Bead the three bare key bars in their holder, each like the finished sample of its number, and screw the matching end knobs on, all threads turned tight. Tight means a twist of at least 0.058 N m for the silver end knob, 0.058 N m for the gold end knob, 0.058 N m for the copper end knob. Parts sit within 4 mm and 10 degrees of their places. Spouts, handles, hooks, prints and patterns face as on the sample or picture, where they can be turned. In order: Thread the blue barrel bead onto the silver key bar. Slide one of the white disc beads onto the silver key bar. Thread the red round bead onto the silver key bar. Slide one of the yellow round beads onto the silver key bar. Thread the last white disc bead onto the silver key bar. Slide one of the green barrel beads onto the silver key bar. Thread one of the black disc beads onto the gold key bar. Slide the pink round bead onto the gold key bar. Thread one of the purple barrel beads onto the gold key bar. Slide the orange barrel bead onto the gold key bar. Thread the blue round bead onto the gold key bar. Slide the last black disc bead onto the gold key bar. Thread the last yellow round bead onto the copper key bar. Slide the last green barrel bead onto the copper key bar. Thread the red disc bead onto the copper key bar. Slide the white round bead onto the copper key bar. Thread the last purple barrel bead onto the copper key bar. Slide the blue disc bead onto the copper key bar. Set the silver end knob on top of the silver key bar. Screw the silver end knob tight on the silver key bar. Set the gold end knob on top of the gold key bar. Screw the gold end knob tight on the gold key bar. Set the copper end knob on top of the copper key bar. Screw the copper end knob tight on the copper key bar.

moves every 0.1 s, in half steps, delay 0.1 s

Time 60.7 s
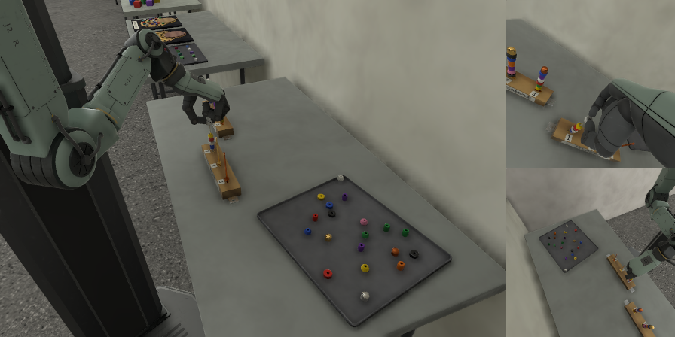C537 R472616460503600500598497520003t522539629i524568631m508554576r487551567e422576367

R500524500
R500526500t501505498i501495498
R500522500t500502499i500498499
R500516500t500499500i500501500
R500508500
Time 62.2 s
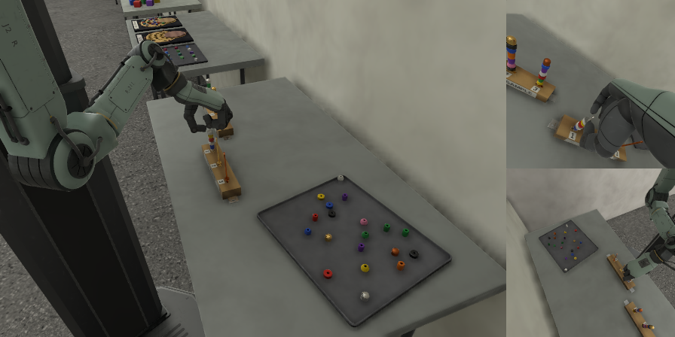C537 R472622460503600500598497520011t522535628i523577631m508552589r487549579e422576366

R534452475500496500500
R559468458500492502500
R577486443500490502500
R582496438500490500500
R582500440500490498500
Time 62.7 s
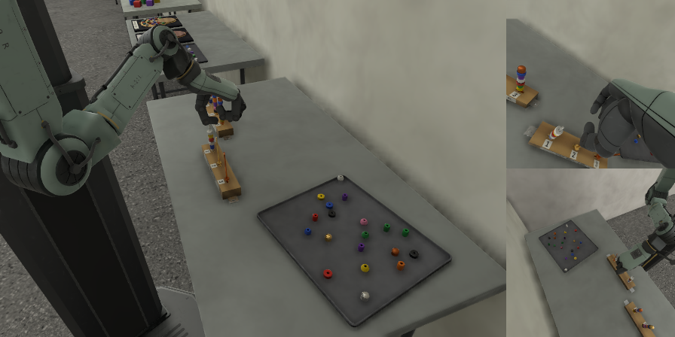C537 R484612451501600501597499525010t522535628i523577631m508552589r487548579e420576362

R580504439498490498500
R580506441498490498500
R582508440500490498500
R586510438500490500500
R586512438500492500500
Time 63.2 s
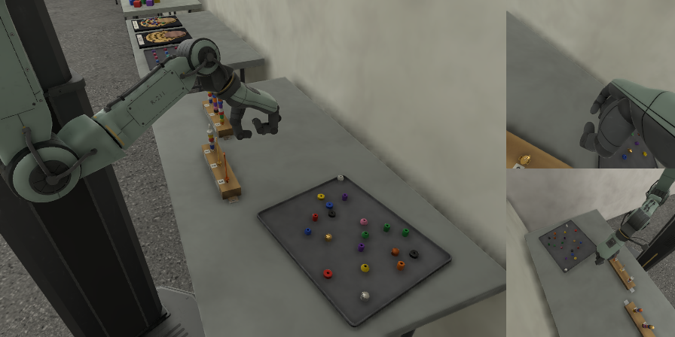C537 R506613434501600501594499535010t522535628i523577631m508552589r487548579e418576361

R584512438498490498500
R584516438498490498500
R584516440500490500500
R584518438500490500500
R584518438498490498500
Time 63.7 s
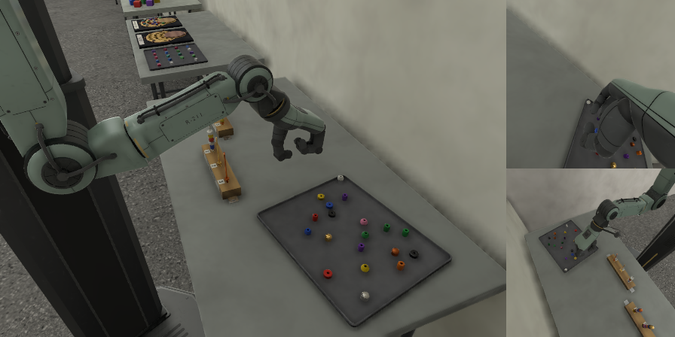C537 R530617417500600501590499544010t522535628i523577631m508552589r487548579e426576367

R582520440498490498500
R582522440498490500500
R582524440498492500500
R582526440500492500500
R580532441500490500500
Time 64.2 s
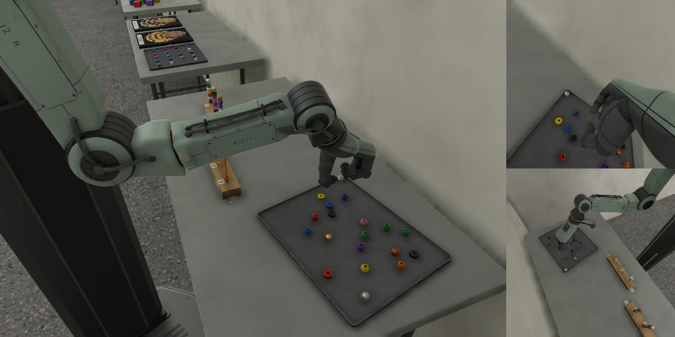C537 R553623400500600500585500553010t522535628i523577631m508552589r487548579e445574368

R577536443498490498500
R569540448498492498500
R557542456500494500500
R539540472500496500500
R520534487498498498500
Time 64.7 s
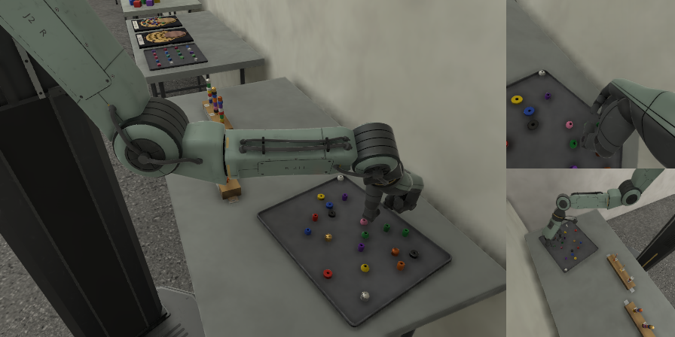C537 R573633385499600500580500560010t522535628i523577631m508552589r487548579e467566364

R507522497
hold
hold
hold
hold
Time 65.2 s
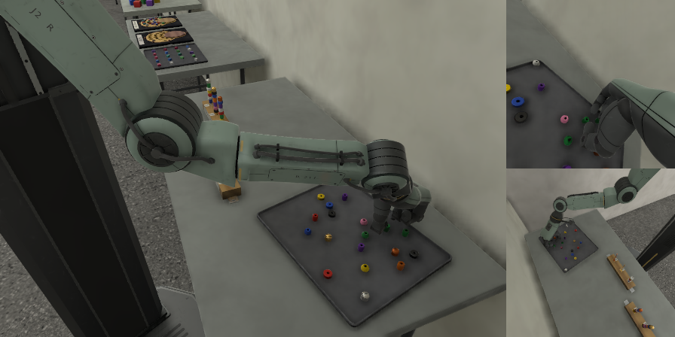C537 R576638383500600500579500561010t522535628i523577631m508552589r487548579e470564363

R503512505
R507520507t500501500i500498500
R505524505t500505500i501495500
R504522503i501495500
R500516500i501495500
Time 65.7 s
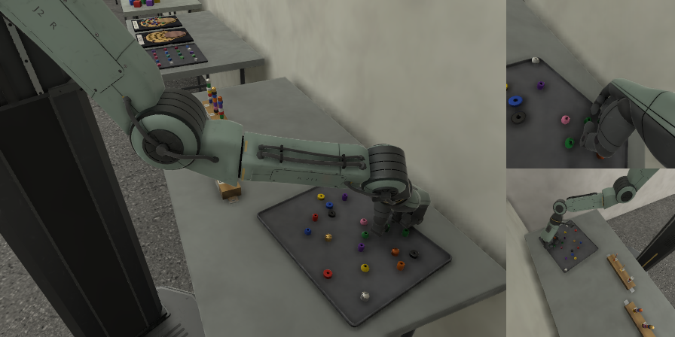C537 R577641384500600500579500561009t522536629i524576631m508552589r487548579e473563364

R500510500i500495500
R498506500t500501500i500495500
Rt500502500i500495500
Rt500500499i500499499
Rt501502498i501498497m500500497r500501497
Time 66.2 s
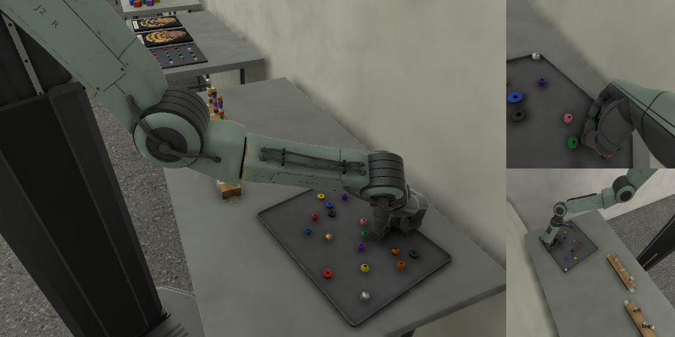C537 R577645385500600500579500561001t522540629i524568631m508552589r487548579e473562364

Rm500500496r500500496
Rt500504499i500496499
Rm500500496r500500497
Rm500500496r500500497
R500498500m500500496r500500497
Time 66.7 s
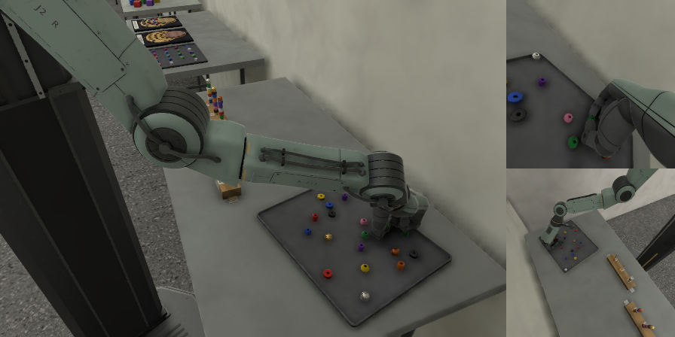C537 R577645385500600500580500561000t522541628i525568631m508552585r487548575e473562364

R500484500m500500496r500501497
R498466502
R484448512i501497498m500501497r500501498
R468438523500502500500
R448440535500504500500r500501498
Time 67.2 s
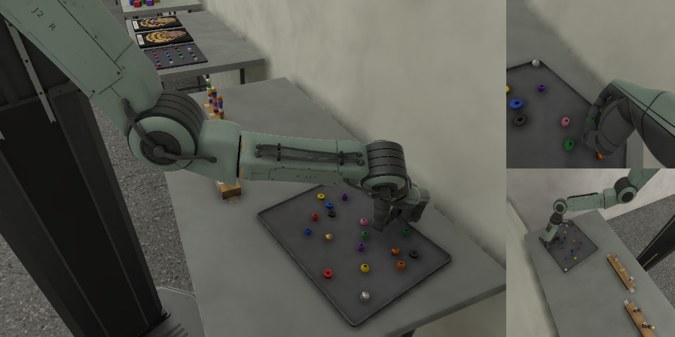C537 R575638386500600500580500561000t522541628i525567631m508553579r487549571e470564364

R437448545500504502500
R427456552502506502500
R423460557502506502500
R418466560500506502500
R418470560500506502500
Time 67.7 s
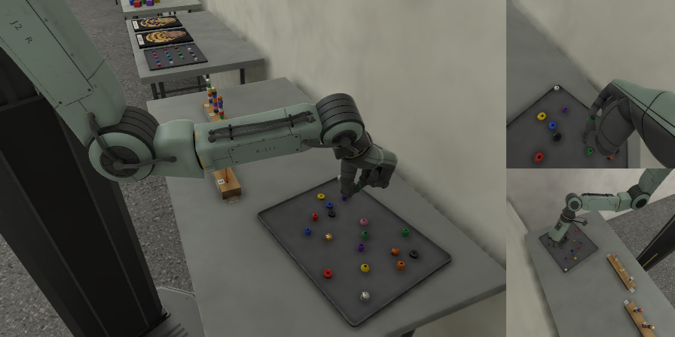C537 R558624398500600500582500557001t522541628i525567630m508553578r487550569e450572368

R416474560502506502500
R416476562502506502500
R416478562500506500500
R416480562500506500500
R416484560502508502500
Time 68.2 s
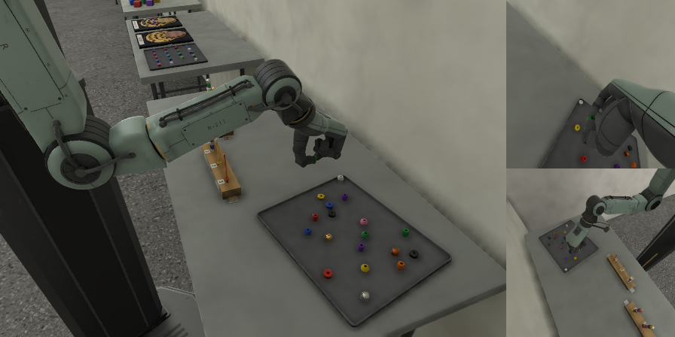C537 R535616414501600500586500551001t522541628i525567630m508553578r487550569e431576368

R416486560502508502500
R416486562500506502500
R414488562500506502500
R416490560502506500500
R416492562502506500500
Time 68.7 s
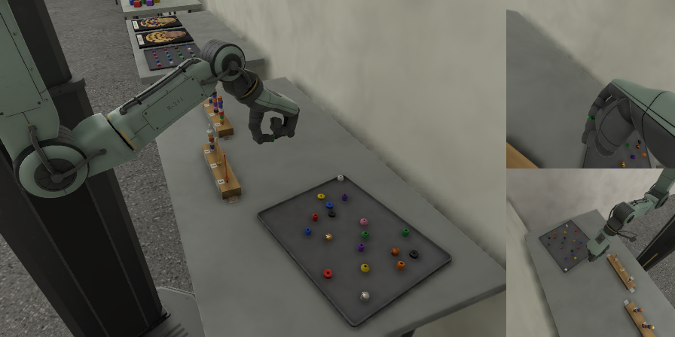C537 R512612431500600499589500545001t522541628i525567630m508553578r487550569e420576364

R414494562502506502500
R416496562502506502500t502504499i500497499
R416500562500506502500
R416502562500506502500
R423508557500506502500
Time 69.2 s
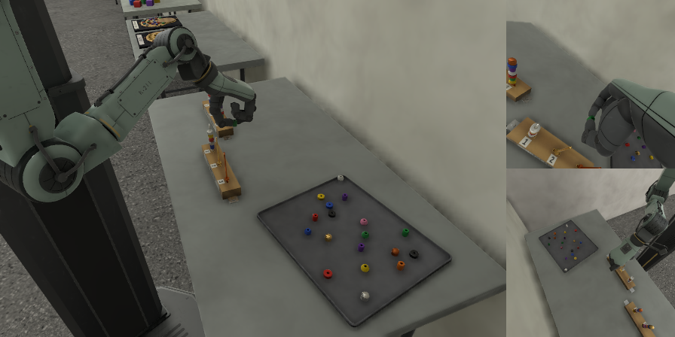C537 R488610448501600500592499539000t523541628i525568631m508553578r487550569e419576361

R432514550502504502500
R450518537502502502500
R470520522500502502500
R486516510
hold
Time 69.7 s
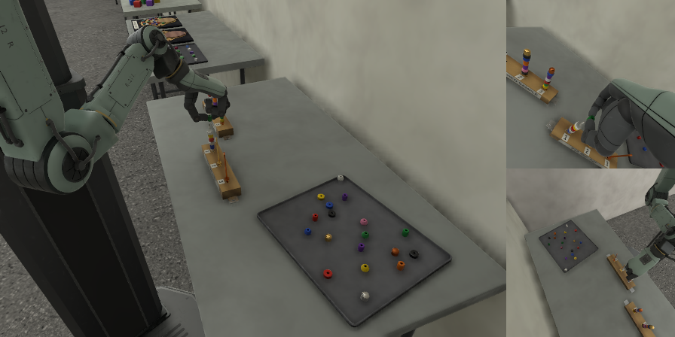C537 R472614460501600500594499535000t523541628i524568631m508553578r487550569e421576364

hold
hold
R500508500
R502516500
R502516500
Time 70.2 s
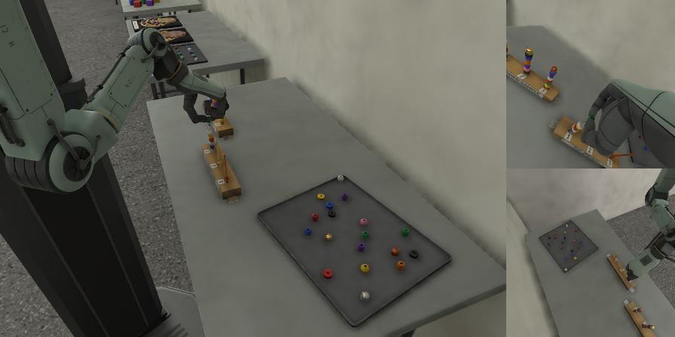C537 R471616460500600500594500535000t523541628i524568631m508553578r487550569e421576365

R500514500
R500516500
R500518500t500502499
R500516500t500501500i500499500
R500510500t500499500i500501500
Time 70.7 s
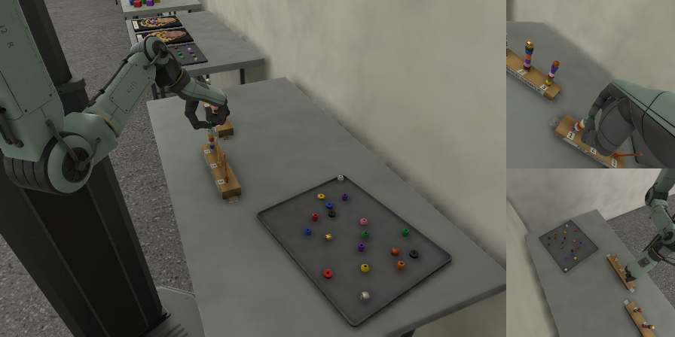C537 R472620460500600500594500535001t523541628i524568631m508553578r487550569e421576364

R500506500
Rt500499500i500501500
Rt500499500i500501500
Rt500497500i499503500
Rt500493500i499508500m500499503r500499503
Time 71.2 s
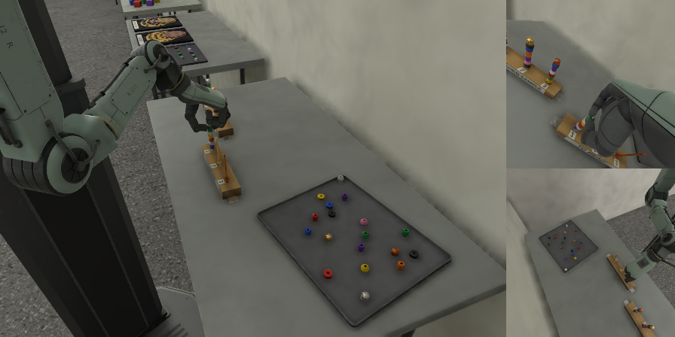C537 R472622460500600500594500535003t523539629i524569631m508553578r487550569e421576364

Ri499508499m500499507r500499506
Rt500497500m500499508r500499507
Rt500501500m500500507r500499506
R500496500m500500505r500499505
R500494500
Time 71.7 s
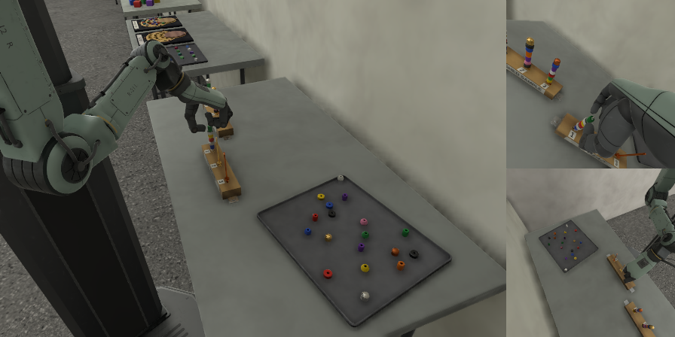C537 R472622460500600500594500535012t523533629i523578630m508552586r487549576e421576364

R500482500
R500468500
R516460486500498500500
R539460468500494500500
R558474448500490500500
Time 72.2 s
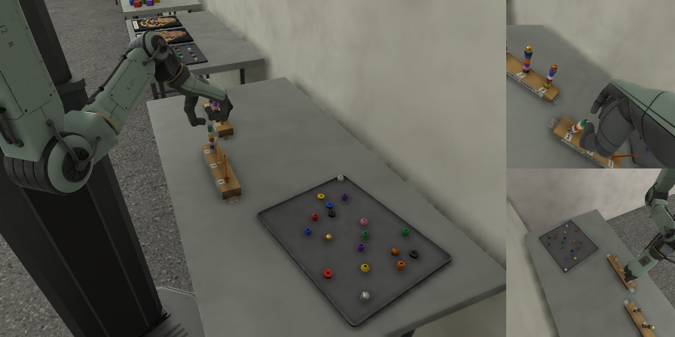C537 R473616459500600500593500536012t523534629i523578630m508552589r487548579e421576364

R570488438500488500500
R572500436500488500500
R574504438500490498500
R572508438500490498500
R572510440500488498500
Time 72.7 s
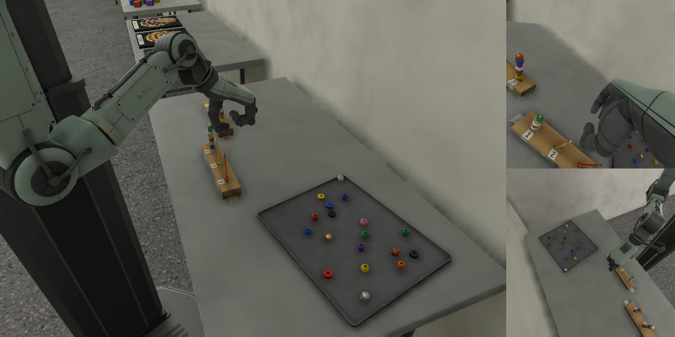C537 R491613443500600500589500545012t523534629i523578630m508552589r487548579e417576359

R572512438501488496500
R572514438501490496500
R572518436500490498500
R577520435498488498500
R579524433498488498500
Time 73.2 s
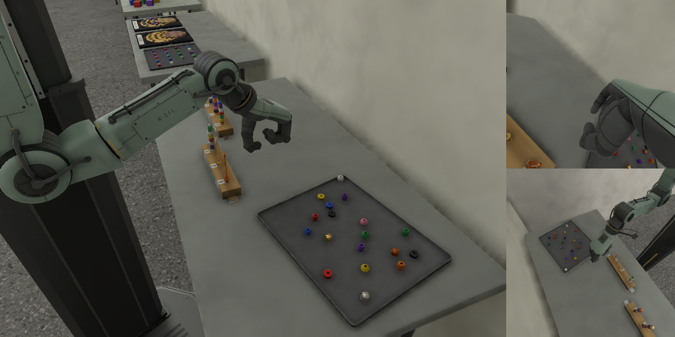C537 R511616426500600502584499555012t523534629i523578630m508552589r487548579e416576362

R579528433500488498500
R579530431500488498500
R579534433498488498500
R577540435498488498500
R568546442500488498500
